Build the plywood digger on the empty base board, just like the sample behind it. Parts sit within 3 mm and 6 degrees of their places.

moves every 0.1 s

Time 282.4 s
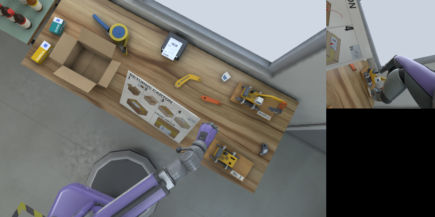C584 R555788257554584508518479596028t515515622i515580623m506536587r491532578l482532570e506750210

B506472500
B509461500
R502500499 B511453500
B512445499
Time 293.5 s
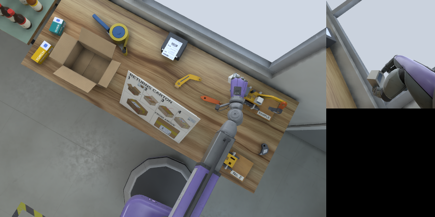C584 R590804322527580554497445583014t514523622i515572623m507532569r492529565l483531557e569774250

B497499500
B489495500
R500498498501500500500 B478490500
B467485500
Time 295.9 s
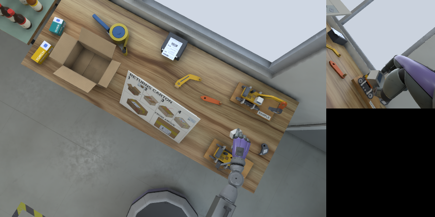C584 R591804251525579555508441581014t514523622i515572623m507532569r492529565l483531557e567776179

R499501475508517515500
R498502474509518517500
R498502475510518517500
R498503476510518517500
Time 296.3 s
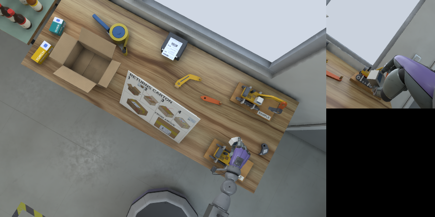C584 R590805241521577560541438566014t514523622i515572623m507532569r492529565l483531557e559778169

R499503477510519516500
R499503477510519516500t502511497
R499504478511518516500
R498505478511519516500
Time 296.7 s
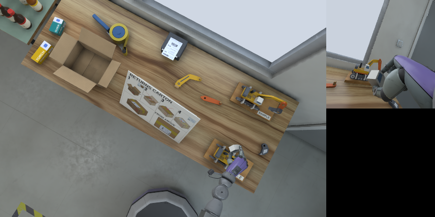C584 R590806232519573566571443542014t515523622i515572623m507532569r492529565l483531557e551780163

R498505479511519516500
R498505479511519516500
R498506480512519515500
R499507481512519515500
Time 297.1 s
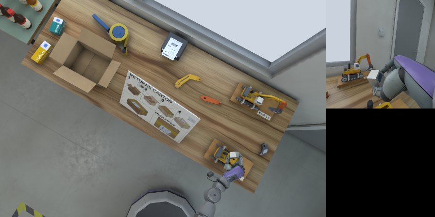C584 R589808223522566572590457512014t515523622i515572623m507532569r492529565l483531557e544782160

R498508482511520514500
R498509482511520514500
R498511484511521514500
R498512485511521513500
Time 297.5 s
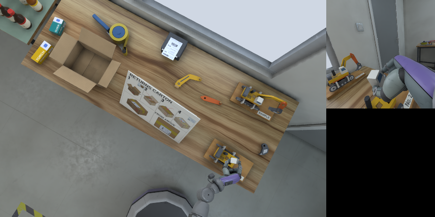C584 R589812216531559575595477479014t515523622i515572623m507532569r492529565l483531557e538784160

R498515487511521512500
R498517489510520511500
R499517493507516509500
R499514497504512506500
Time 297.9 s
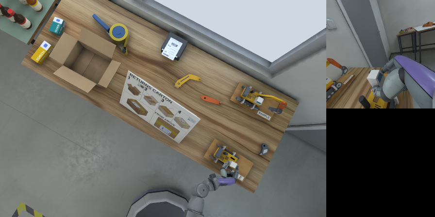C584 R588819212542554573587497452014t515523622i515572623m507532569r492529565l483531557e534787164

R500509499502507503500
R500504499
R500501499500501501500
hold
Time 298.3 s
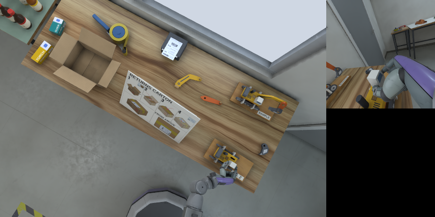C584 R588822211545554571584500446014t515523622i515572623m507532569r492529565l483531557e534789167

hold
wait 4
R501500500
hold
hold
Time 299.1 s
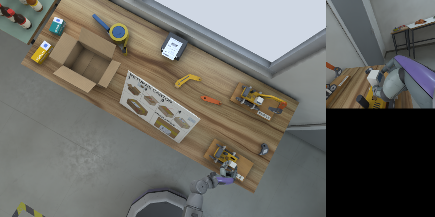C584 R588822211545554571584501446014t515523622i515572623m507532569r492529565l483531557e534789167

hold
R500500499
R501502499499499499500
R501503500
R501503500499499499500
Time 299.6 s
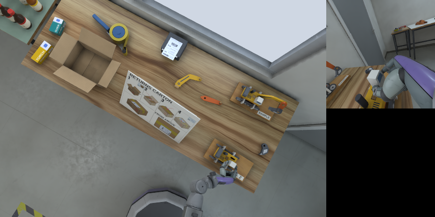C584 R588823212545554571584499446014t515523622i515572623m507532569r492529565l483531557e534790167

R500503500
hold
R500502499
R501503499
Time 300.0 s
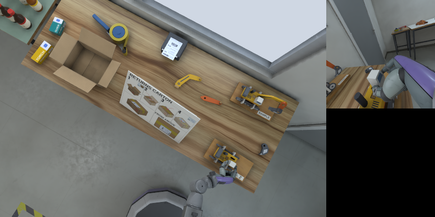C584 R588824212545554571585499447014t515523622i515572623m507532569r492529565l483531557e534791167

R501504499t500511498i502489499
R500505499
R500505499
R500505499
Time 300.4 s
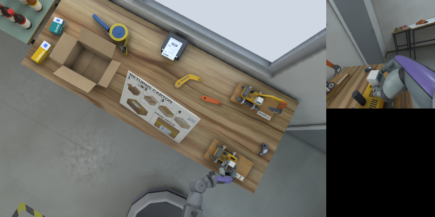C584 R588826212545555571585499447014t514522622i516572623m507532569r492529565l483531557e534793167

R501504499
R501503500
hold
R500500499
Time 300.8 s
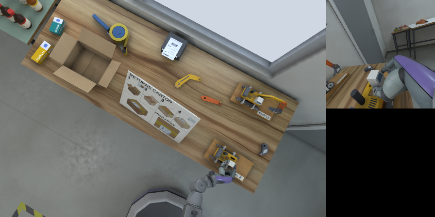C584 R588828212545554571585499447014t515522622i516572623m507532569r492529565l483531557e534794167

hold
hold
Rt501508498i500491499
Rt500503500i500497500r500500499
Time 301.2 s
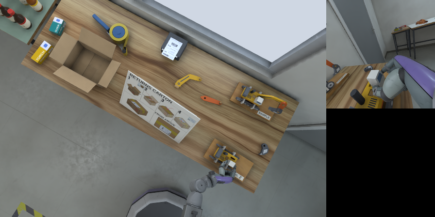C584 R588828211545555571585499447015t515522622i516572623m507532569r492529565l483531557e534794167

Rt500499500i501500500r499500500l499500500
Ri501500500r499500500l499500500
Rt500499500i500501500r500500499l501500500
Rt500499500r501500500l501500500
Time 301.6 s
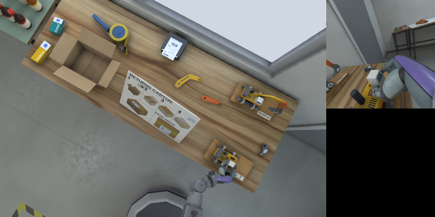C584 R588828212545555571585499447017t515521622i516574623m507532569r492528565l483531556e534794167

Rt500497500i500503500
Rt500495500i500505500m500501505r500500503l500500502
Ri499504500m500502509r499499505l500500509
Rm500502509r499502508l500500507
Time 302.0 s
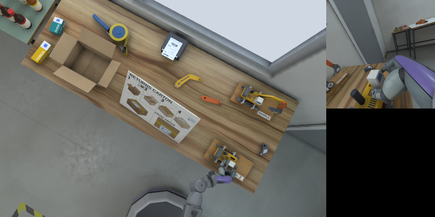C584 R588828212545555571585499447025t515516622i516579623m507533576r492528569l483530561e534794167

Rm500503509r499502507l499501509
Rm500501504r500501504
Rm500501503r500501503l500501505
Rm499501503r500501503
Rl500501502
Rm500501503l500501502
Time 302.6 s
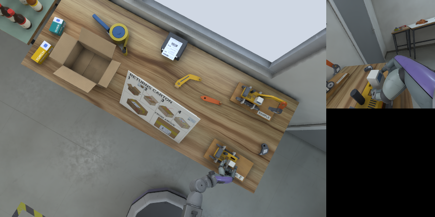C584 R588828212545555571585499447027t515516622i515579623m506536584r492531578l482532569e534794167

Rm500501502
Rm500501502
Rm500500502
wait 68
R500499499
R497496495
R494492490
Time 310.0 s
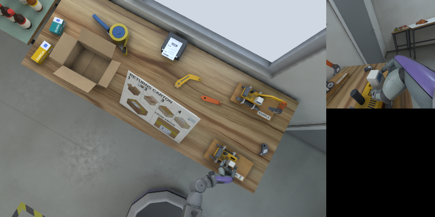C584 R588827211545555571585499447027t515516622i515579623m506536587r492531578l482532570e533794167

R491488486500499499500
R491485485500498499500
R493482489501496498500
R496478497502494497500
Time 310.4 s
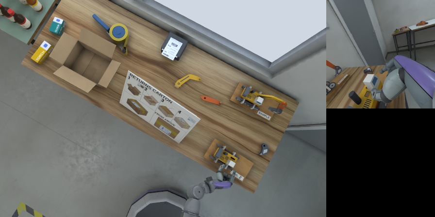C584 R584821206544554572586497449027t515516622i515579623m506536587r492531578l482532570e530789160

R500472509504493495500
R502466518505491493500
R502460524505489492500
R499457526505488492500
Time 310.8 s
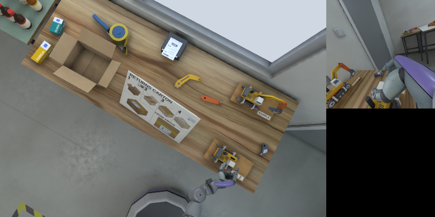C584 R584808213539546580592492460027t515516622i515579623m506536587r492531578l482532570e531782159

R496456527506487491500
R493456526505487490500
R490457525504486490500
R487457525504485490500
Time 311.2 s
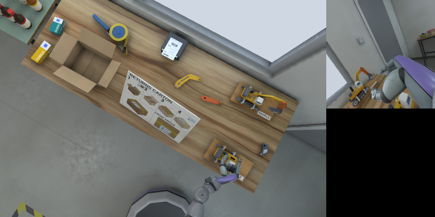C584 R581790224528537589596482477027t515516622i515579623m506536587r492531578l482532570e533774161

R484457525503484489500
R481459524502484489500
R478461524501484489500
R475462524501484488500
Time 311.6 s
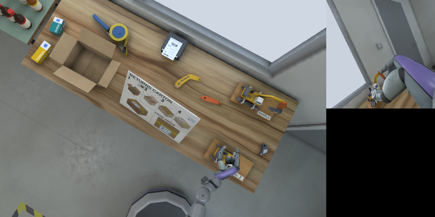C584 R572773235513532594595468498027t515516622i515579623m506536587r492531578l482532570e533765163

R473464524500483488500
R471468524498483488500
R469470524497483487500
R467473524496483487500
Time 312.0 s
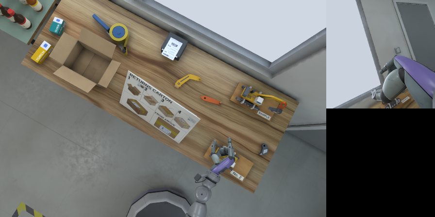C584 R560759245497534594585452520027t515516622i515579623m506536587r492531578l482532570e532757167

R464477521495482487500
R461479517494482486500
R457483509493482486500
R454487502491483486500
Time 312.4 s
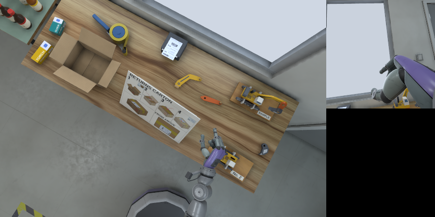C584 R544752252481544588567440544027t515516622i515579623m506536587r492531578l482532570e530750171

R454491495490484486500
R455496490490485486500
R455501488489485486500
R456505487488485485500
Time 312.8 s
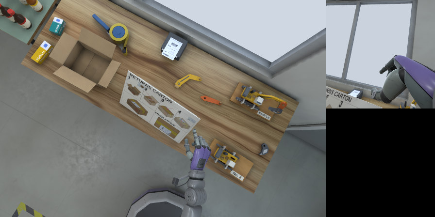C584 R525751249475561575542437565027t515516622i515579623m506536587r492531578l482532570e524743168

R456509487487485485500
R458511487487486486500
R463510489489488488500
R469507491491490490500
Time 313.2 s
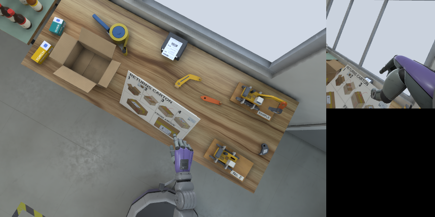C584 R508756243476577559516443581027t515516622i515579623m506536587r492531578l482532570e515738167

R478502496493492492500
R486498501495495495500
R493497502498497498500
hold
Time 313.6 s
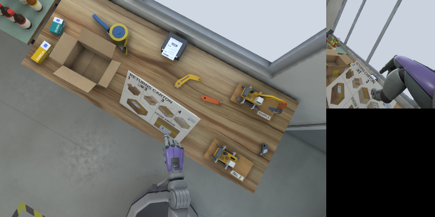C584 R501757243479583551505448586027t515516622i515579623m506536587r492531578l482532570e511735169

R500499499500500500500
hold
R501499499
hold
hold
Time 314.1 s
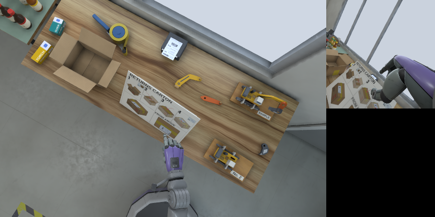C584 R501757243479583551505449586027t515516622i515579623m506536587r492531578l482532570e511735169

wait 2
Rt500499500i500503499
Rt500492501i500510499
Rt500483501i500518497
Rt500481500i500520496
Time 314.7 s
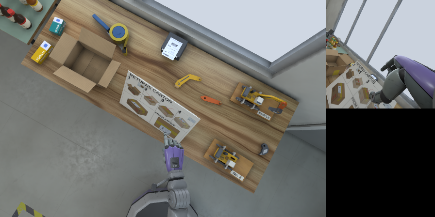C584 R501757243479583551505449586045t515504623i515592621m506536587r492531578l482532570e511735169

Rt500482499i500515497
hold
hold
hold
hold
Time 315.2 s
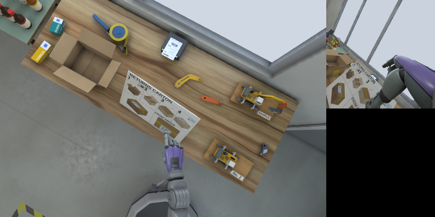C584 R501757243479583551505449586065t515490622i515603618m506536587r492531578l482532570e511735169

B504498500
B513494500
B524488500
B534483500
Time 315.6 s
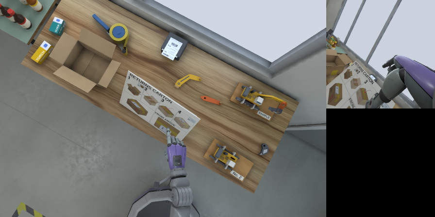C584 R505757246479583552505448585065t515490622i515603618m506536587r492531578l482532570e516735173

B542479500
B550475501
B555473501
B558471500
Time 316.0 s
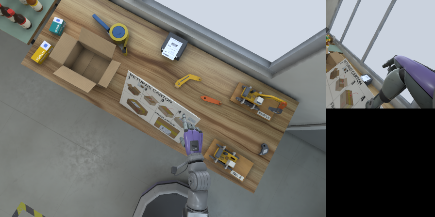C584 R522757261479583551505448586065t515490622i515603618m506536587r492531578l482532570e533735187

B560470500
B559471501
B555473501
B550475500
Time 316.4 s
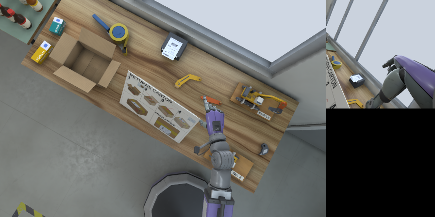C584 R543757280479583551505449586065t515490622i515603618m506536587r492531578l482532570e554735206

B544478500
B535483500
B525488500
B514493500
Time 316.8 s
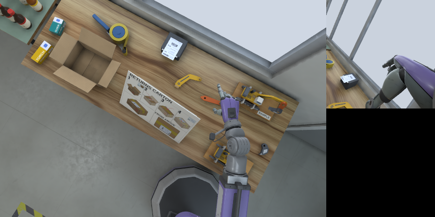C584 R557757291479583551505449586065t515490622i515603618m506536587r492531578l482532570e567735217

hold
hold
hold
hold
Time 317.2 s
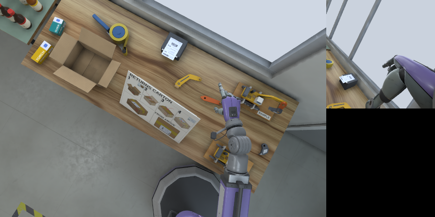C584 R557757292479583551505448586065t515490622i515603618m506536587r492531578l482532570e568735218

hold
hold
hold
R501500499
R501504499e500505500
